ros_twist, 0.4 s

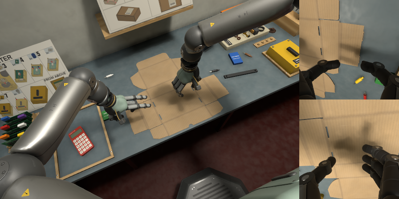R 566 -26 82, 0 0 -100, 0 100 0, 55, tips 0 -37 145, 23 35 147, 0 35 147, -23 35 147. L 553 271 87, -1 -28 -96, 0 96 -28, 38, tips 0 31 130, 23 -103 129, 0 -24 130, -23 -103 129. Base. Camera 179 243 763, 51 -11 -85, -38 -92 -11

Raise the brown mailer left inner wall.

right_twist: {linear: {x: 0.037, y: -0.030, z: -0.034}, angular: {x: -0.01, y: -0.02, z: 0.00}}
right_gripper: {position: 0.055}
right_thumb: {thumb_x: 0.000, thumb_y: 0.000, thumb_z: 0.000}
right_index: {index_x: 0.000, index_y: 0.000, index_z: 0.000}
right_middle: {middle_x: 0.000, middle_y: 0.000, middle_z: 0.000}
right_ring: {ring_x: 0.000, ring_y: 0.000, ring_z: 0.000}
left_twist: {linear: {x: -0.001, y: -0.002, z: -0.019}, angular: {x: 0.07, y: -0.01, z: 0.00}}
left_gripper: {position: 0.036}
left_thumb: {thumb_x: 0.000, thumb_y: 0.001, thumb_z: -0.001}
left_index: {index_x: 0.000, index_y: 0.001, index_z: 0.003}
left_middle: {middle_x: 0.000, middle_y: -0.003, middle_z: -0.001}
left_ring: {ring_x: 0.000, ring_y: 0.001, ring_z: 0.003}
cmd_vel: {linear: {x: 0.000, y: 0.000}, angular: {z: 0.000}}
